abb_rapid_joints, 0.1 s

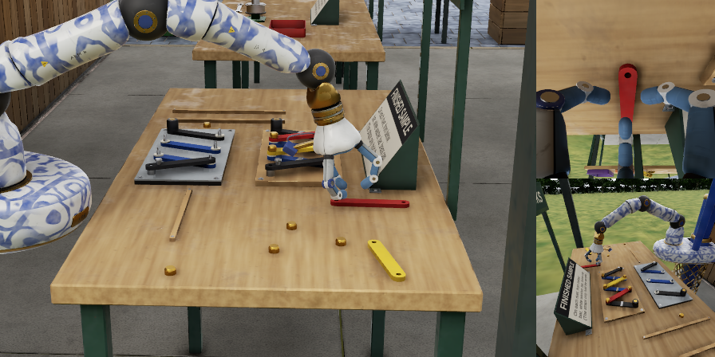R joints -18 59 11 58 -17 47 -41, 693 261 888, 28 7 -96, 26 95 15, 41, tips 0 -29 132, 25 14 132, -25 14 133. Torso joints 538. Base. Camera 1043 -1329 1491, -29 90 -34, 95 31 0
MoveAbsJ [-18.0,59.1,11.4,58.1,-16.9,47.5,-41.4], vmax, fine, tool0;
g_MoveTo 41.5;
Set_thumb [0.0,-28.7,132.3];
Set_index [24.8,14.1,132.4];
Set_middle [-25.2,14.3,132.8];
Set_torso [537.6];
Set_base [0.0,0.0,0.0];

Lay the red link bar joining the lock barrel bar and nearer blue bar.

MoveAbsJ [-18.2,59.5,11.1,58.9,-17.1,45.7,-41.0], vmax, fine, tool0;
g_MoveTo 41.1;
Set_thumb [0.0,-28.8,132.7];
Set_index [24.9,14.1,132.3];
Set_middle [-25.3,14.3,132.8];
